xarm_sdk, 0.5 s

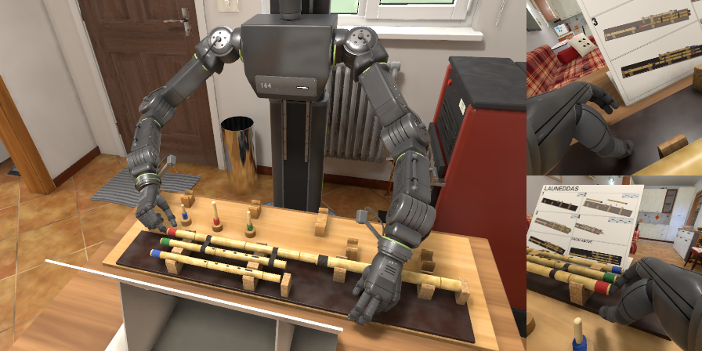R 606 -190 53, 20 64 -74, 97 0 26, 13, tips 13 21 105, 13 57 106, 5 36 62, -8 34 56, -18 33 50. L 704 269 36, 11 -37 -92, -99 1 -13, 52, tips 13 -7 104, 20 -71 105, 5 -71 105, -8 -34 55, -18 -33 50. Base. Camera 1132 227 632, -78 -25 -57, -27 96 -4
right.set_servo_cartesian([606.3, -189.8, 53.2, 160.5, -38.4, 102.3])
right.set_gripper_position(137)
right.move_thumb(12.8, 21.1, 104.9)
right.move_index(13.0, 57.2, 105.6)
right.move_middle(4.7, 36.2, 61.9)
right.move_ring(-8.2, 33.6, 55.8)
right.move_little(-17.7, 33.2, 49.6)
left.set_servo_cartesian([703.9, 269.1, 35.9, -172.2, -21.7, -93.3])
left.set_gripper_position(545)
left.move_thumb(13.4, -7.0, 104.1)
left.move_index(19.7, -71.3, 105.3)
left.move_middle(5.0, -71.3, 105.3)
left.move_ring(-8.1, -33.5, 55.0)
left.move_little(-17.8, -32.7, 49.9)
base.move(0.0, 0.0, 0.0)

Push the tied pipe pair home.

right.set_servo_cartesian([607.7, -174.8, 51.7, 160.7, -38.4, 102.2])
right.move_index(12.8, 57.3, 105.6)
right.move_middle(4.6, 36.2, 61.8)
right.move_ring(-9.1, 33.6, 55.3)
right.move_little(-17.4, 33.2, 49.6)
left.set_servo_cartesian([703.6, 267.1, 26.2, -171.6, -21.6, -93.6])
left.set_gripper_position(561)
left.move_thumb(6.7, -5.3, 103.9)
left.move_index(19.6, -71.2, 105.4)
left.move_middle(5.0, -70.7, 105.3)
left.move_ring(-8.1, -33.6, 55.1)
left.move_little(-17.6, -32.7, 50.0)
base.move(0.0, -0.2, -0.1)
